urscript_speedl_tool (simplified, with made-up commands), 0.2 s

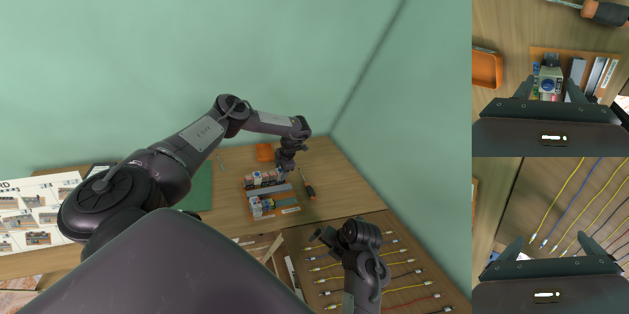R 331 655 125, 0 100 0, 73 0 -68, 110. L 220 635 468, 0 100 0, 21 0 -98, 66. Base. Head 43 48. Camera 715, 0 75 67, 100 0 0

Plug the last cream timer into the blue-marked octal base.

right: speedl(in_tool([0.000, 0.000, 0.000, 0.00, 0.00, 0.00]), a=5)
right: rq_move(0)
left: speedl(in_tool([-0.001, -0.002, -0.001, 0.00, 0.00, 0.00]), a=5)
left: rq_move(95)
set_base([0.000, 0.000, 0.00])
set_head([0.00, 0.00])
